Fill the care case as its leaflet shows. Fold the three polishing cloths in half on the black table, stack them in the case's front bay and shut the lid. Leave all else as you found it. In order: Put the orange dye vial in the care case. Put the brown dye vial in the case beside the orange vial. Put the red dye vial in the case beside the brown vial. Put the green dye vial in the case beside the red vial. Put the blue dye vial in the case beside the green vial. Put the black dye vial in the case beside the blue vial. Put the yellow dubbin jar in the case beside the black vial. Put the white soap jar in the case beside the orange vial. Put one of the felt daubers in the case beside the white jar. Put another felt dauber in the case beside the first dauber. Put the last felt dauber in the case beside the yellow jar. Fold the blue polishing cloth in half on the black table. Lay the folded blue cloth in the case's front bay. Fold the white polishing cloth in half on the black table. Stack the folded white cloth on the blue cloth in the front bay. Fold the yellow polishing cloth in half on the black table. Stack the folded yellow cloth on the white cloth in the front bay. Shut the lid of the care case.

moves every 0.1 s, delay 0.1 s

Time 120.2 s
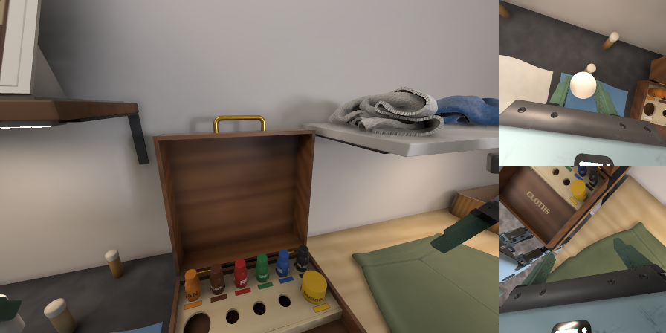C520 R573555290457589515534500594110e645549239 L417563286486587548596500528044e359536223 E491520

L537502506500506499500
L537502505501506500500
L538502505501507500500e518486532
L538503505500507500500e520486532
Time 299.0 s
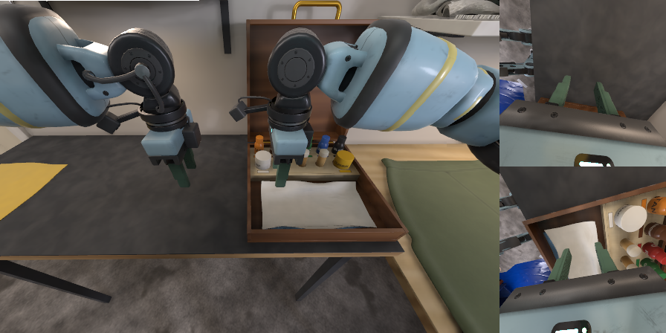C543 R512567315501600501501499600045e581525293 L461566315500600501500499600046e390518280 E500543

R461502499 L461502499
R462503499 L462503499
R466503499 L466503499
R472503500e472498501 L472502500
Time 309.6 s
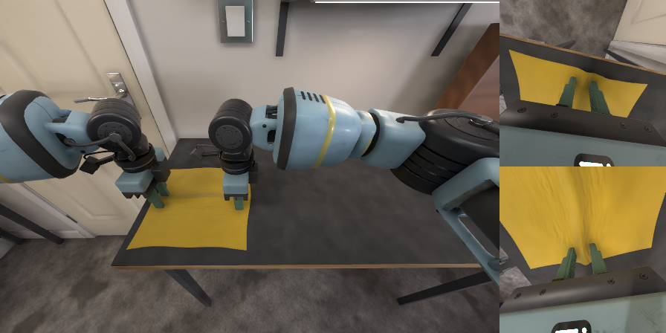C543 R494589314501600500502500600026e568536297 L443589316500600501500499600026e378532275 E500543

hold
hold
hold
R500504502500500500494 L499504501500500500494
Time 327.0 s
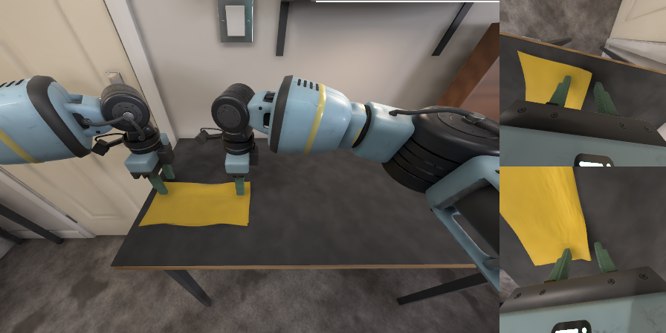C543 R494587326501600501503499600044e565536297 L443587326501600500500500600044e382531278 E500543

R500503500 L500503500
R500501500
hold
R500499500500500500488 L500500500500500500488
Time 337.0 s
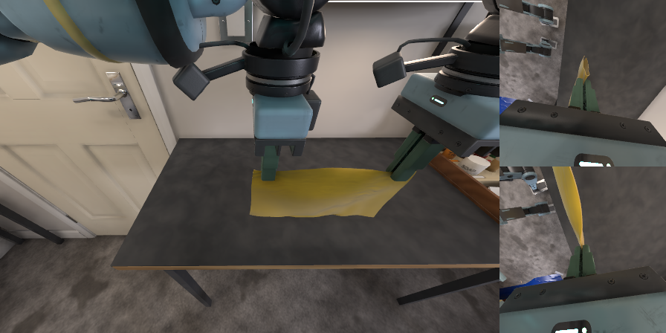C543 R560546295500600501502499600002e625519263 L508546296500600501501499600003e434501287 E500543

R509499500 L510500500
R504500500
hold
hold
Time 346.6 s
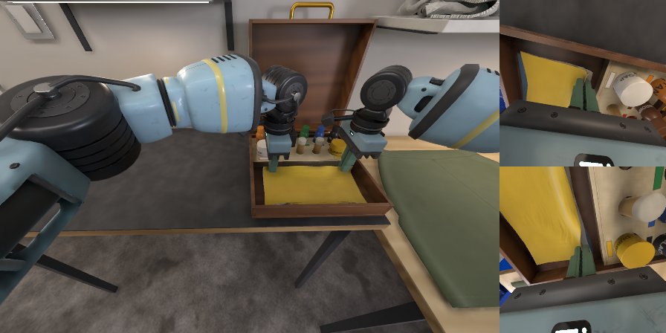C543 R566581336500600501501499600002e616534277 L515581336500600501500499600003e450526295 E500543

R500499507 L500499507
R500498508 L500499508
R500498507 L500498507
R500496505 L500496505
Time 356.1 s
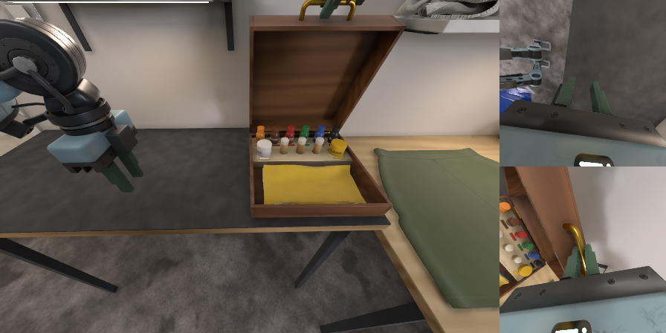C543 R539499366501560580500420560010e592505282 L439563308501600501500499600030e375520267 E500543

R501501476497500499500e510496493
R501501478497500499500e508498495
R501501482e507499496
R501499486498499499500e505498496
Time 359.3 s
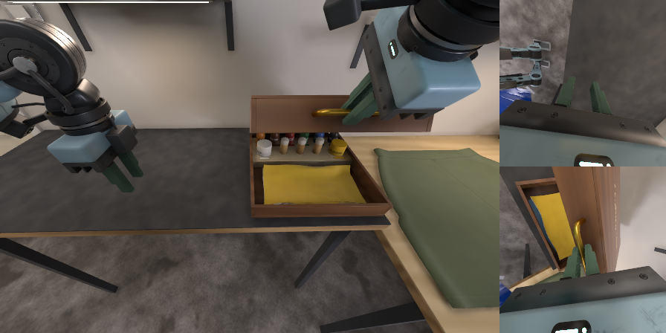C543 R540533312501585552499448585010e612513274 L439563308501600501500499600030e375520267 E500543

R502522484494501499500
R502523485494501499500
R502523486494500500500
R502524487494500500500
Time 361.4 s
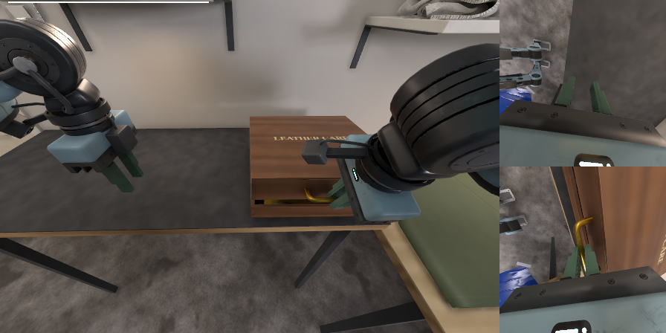C543 R540566297501595531499469595010e616527275 L439563308501600501500499600030e375520267 E500543

R502510500497501500500
R502512500497502500500
R502513500497502500500
R502512500
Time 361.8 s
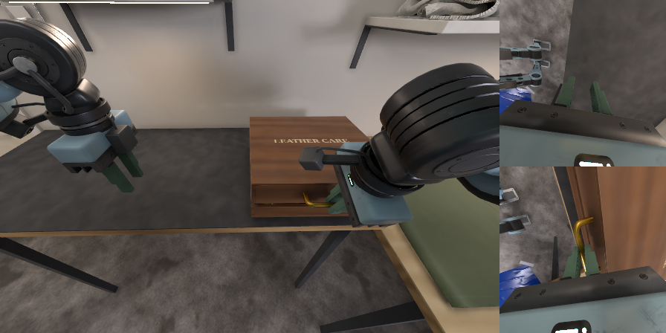C543 R540570297501596528499472596010e616529276 L439563308501600501500499600030e375520267 E500543

R502511500498501500500
R502509500
R502507501
R502508501
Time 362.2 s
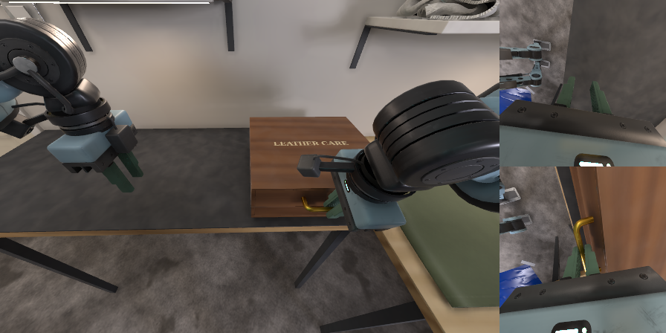C543 R540572297500596527499473596010e616530276 L439563308501600501500499600030e375520267 E500543

hold
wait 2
R502504500
R502504501498502500513
R502502501
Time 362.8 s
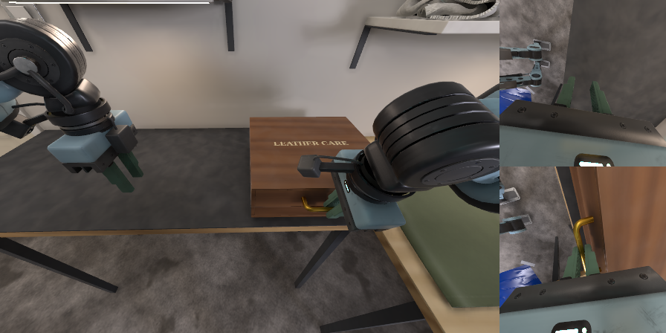C543 R540572297501596527499473596011e616531276 L439563308501600501500499600030e375520267 E500543

R501500500
R499494498
R499489497
R500483495
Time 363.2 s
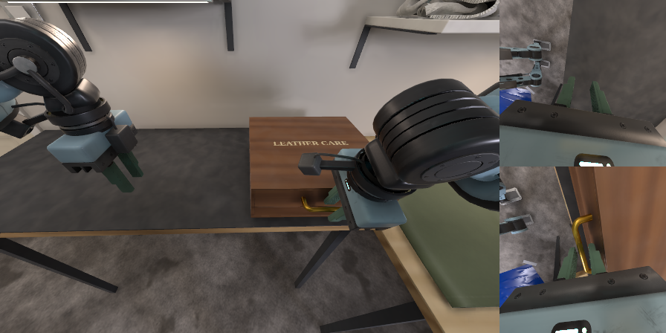C543 R540571296501597526501474597023e616529276 L439563308501600501500499600030e375520267 E500543

R500481495
R500488497
hold
R500500500
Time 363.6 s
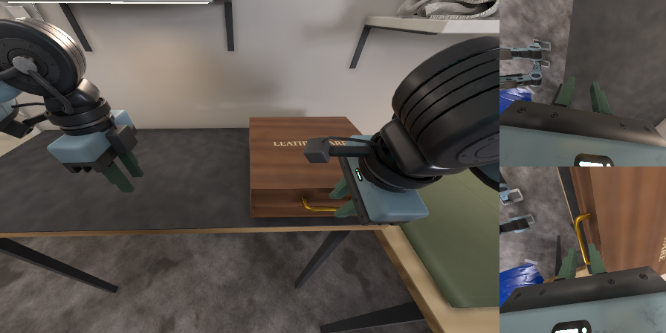C543 R540565295501597526501474597023e616527275 L439563308501600501500499600030e375520267 E500543

hold
R500500499500500500503 L500500500500500500505
R499497499e499494499 L500499499
R499493498 L500498499500500500519
R500487496500499500500 L499495498
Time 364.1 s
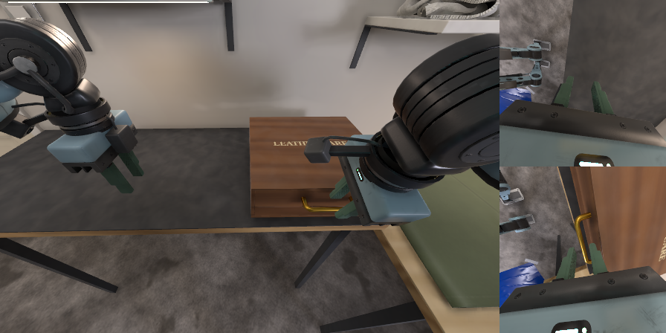C543 R540564294501597526501474597026e615525275 L439563308501600501500499600042e375520267 E500543

R500481494500499499514 L498493497500499501513
R502476494 L498490497
R505472495498500500522 L497489498499500500513
R511472496495500500500 L497488498
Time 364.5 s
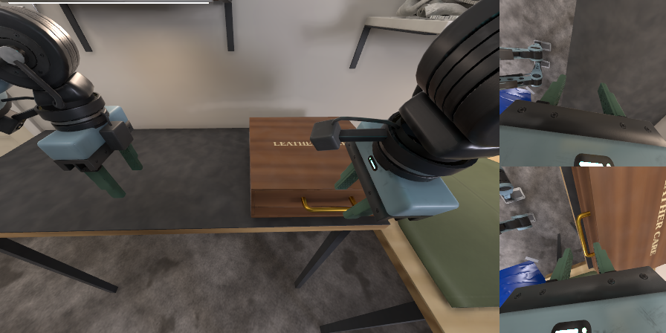C543 R541555292501597525500475597046e615520274 L438560307500600501499499600068e375518266 E500543

R515473495494500500526 L497488498500500500512
R516473495495500500500 L496488498
R516473496495500500520 L496488497500500500512
R516473498495500500500e505490490 L496489498
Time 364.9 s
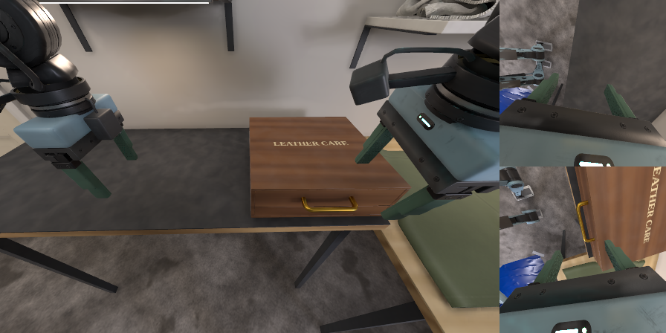C543 R547543290501598518500482598086e618517270 L437555306500600500499500600093e374517265 E500543

R515473500495500500513 L496489498500500500508
R514477501496500499500 L496490498
R512481501497500499504 L496492499500500500503
R508487501498500500500 L497495499
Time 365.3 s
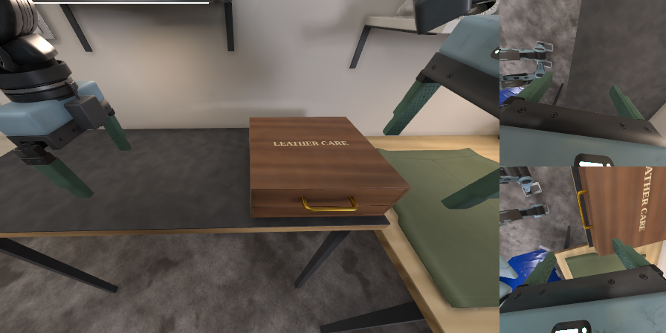C543 R554532289501599511499489599110e619513267 L435550305500600500499500600110e373516264 E500543

R505492501e501494495 L499497499
Le500496498
L500499500
hold
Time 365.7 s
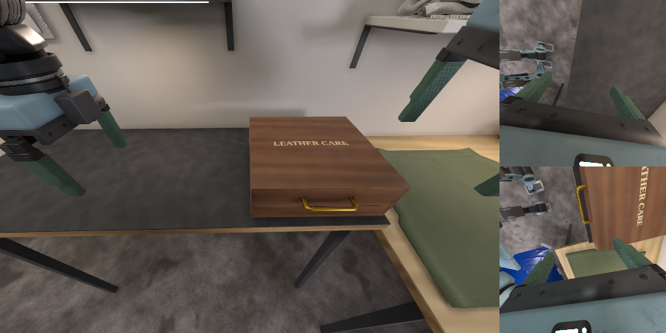C543 R555529290501600510499490600110e619512266 L434549305500600500499500600110e373515263 E500543

hold
hold
hold
hold
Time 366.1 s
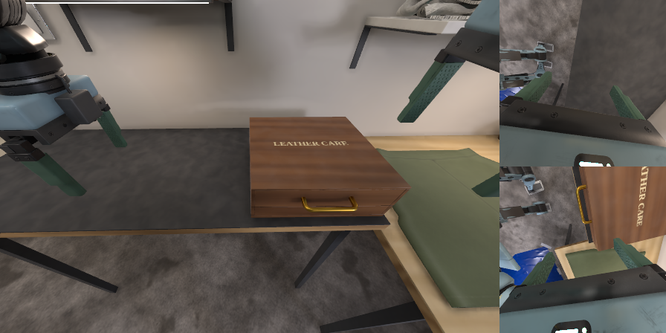C543 R555529290501600510500490600110e619512266 L434549305500600500499500600110e373515263 E500543

hold
hold
hold
hold
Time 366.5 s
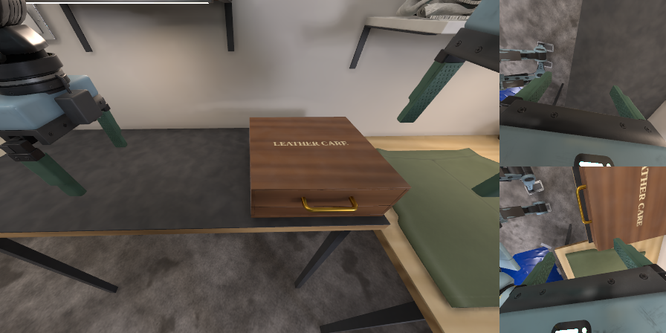C543 R555529290501600510499490600110e619512266 L434549305500600500499500600110e373515263 E500543

done
